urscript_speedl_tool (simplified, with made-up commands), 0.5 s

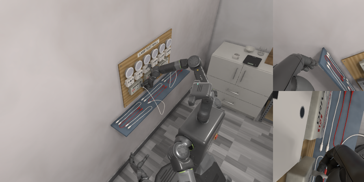R -10 1082 1217, -83 52 -19, 42 82 40, 1, tips 15 35 106, 19 55 107, 7 46 63, -10 43 56, -22 42 51. L -38 1139 607, 31 6 95, 90 -32 -28, 96, tips 15 12 123, 21 -106 124, 4 -106 125, -13 -107 122, -28 -104 102. Base. Camera 2149, -3 68 73, 100 5 0

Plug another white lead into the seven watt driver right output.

right: speedl(in_tool([-0.015, 0.006, -0.007, 0.00, 0.00, 0.00]), a=5)
right: rq_move(255)
right: set_thumb([0.000, 0.000, 0.000])
right: set_index([0.000, 0.000, 0.000])
right: set_middle([0.000, 0.000, 0.000])
right: set_ring([0.000, 0.000, 0.000])
right: set_little([0.000, 0.000, 0.000])
left: speedl(in_tool([0.000, -0.001, 0.001, 0.00, 0.00, 0.00]), a=5)
left: rq_move(0)
left: set_thumb([0.000, 0.000, 0.000])
left: set_index([0.000, 0.000, 0.000])
left: set_middle([0.000, 0.000, 0.000])
left: set_ring([0.000, 0.000, 0.000])
left: set_little([0.000, 0.000, 0.000])
set_base([0.001, 0.000, 0.001])
